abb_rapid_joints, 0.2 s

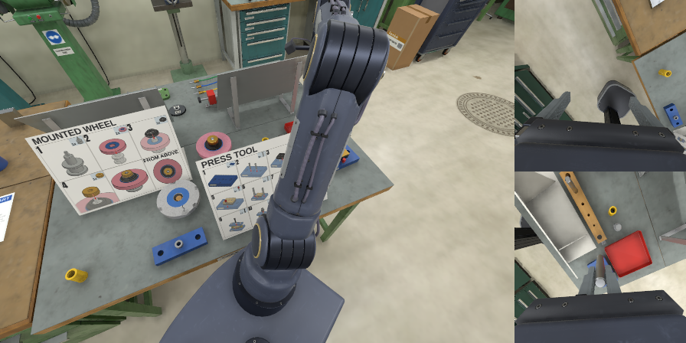R joints 46 11 -17 69 -6 83 -99, 248 -630 321, 0 1 -100, 60 -80 -1, 18. L joints 10 6 -22 84 -15 80 -6, 360 479 327, 0 0 -100, 42 -91 0, 110. Torso joints 586. Base. Head -52 55. Camera 17 -57 739, 36 -45 -82, -78 -62 0
T_ROB_R: MoveAbsJ [46.2,10.5,-16.6,69.3,-6.2,83.3,-99.4], vmax, fine, tool0;
T_ROB_R: g_MoveTo 17.6;
T_ROB_L: MoveAbsJ [10.0,5.6,-22.0,83.6,-14.9,80.5,-5.6], vmax, fine, tool0;
T_ROB_L: g_MoveTo 110.0;
Set_torso [585.9];
Set_base [0.0,0.0,0.0];
Set_head [-51.7,54.7];

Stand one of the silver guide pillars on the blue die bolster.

T_ROB_R: MoveAbsJ [52.8,14.6,-19.0,65.5,-1.9,82.2,-106.6], vmax, fine, tool0;
T_ROB_R: g_MoveTo 0.0;
